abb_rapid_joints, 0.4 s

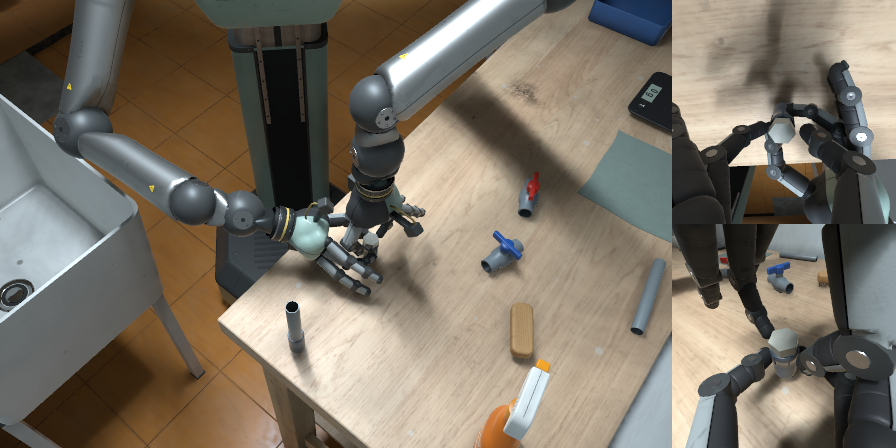R joints 37 24 -56 95 -42 -2 127, 507 140 52, 11 91 -39, 99 -10 4, 21, tips 0 -20 144, 23 78 145, 0 19 146, -23 78 145. L joints 107 28 -119 105 -67 10 -68, 509 142 77, -1 0 -100, 59 -80 -1, 34, tips 0 26 145, 23 -102 129, 0 -25 146, -23 -99 132. Torso joints 778. Camera 1068 32 940, -57 5 -82, 9 100 0
T_ROB_R: MoveAbsJ [36.9,24.4,-56.0,94.7,-42.3,-1.7,126.8], vmax, fine, tool0;
T_ROB_R: g_MoveTo 21.2;
T_ROB_R: Set_thumb [0.0,-19.7,144.3];
T_ROB_R: Set_index [23.0,77.8,145.3];
T_ROB_R: Set_middle [0.0,19.2,145.6];
T_ROB_R: Set_ring [-23.0,78.0,145.2];
T_ROB_L: MoveAbsJ [107.3,27.9,-118.5,105.1,-66.9,9.6,-68.2], vmax, fine, tool0;
T_ROB_L: g_MoveTo 34.0;
T_ROB_L: Set_thumb [0.0,26.3,144.8];
T_ROB_L: Set_index [23.0,-102.4,129.4];
T_ROB_L: Set_middle [0.0,-25.4,146.1];
T_ROB_L: Set_ring [-23.0,-99.0,132.3];
Set_torso [777.7];

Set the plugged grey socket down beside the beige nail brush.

T_ROB_R: g_MoveTo 6.3;
T_ROB_R: Set_thumb [0.0,6.7,132.0];
T_ROB_R: Set_index [23.0,77.7,145.4];
T_ROB_R: Set_middle [0.0,-21.6,120.7];
T_ROB_R: Set_ring [-23.0,77.9,145.3];
T_ROB_L: MoveAbsJ [107.7,28.0,-119.0,105.6,-66.4,9.6,-72.5], vmax, fine, tool0;
T_ROB_L: g_MoveTo 9.0;
T_ROB_L: Set_thumb [0.0,19.4,144.8];
T_ROB_L: Set_index [23.0,-102.1,129.7];
T_ROB_L: Set_middle [0.0,-19.1,146.4];
T_ROB_L: Set_ring [-23.0,-102.3,129.2];
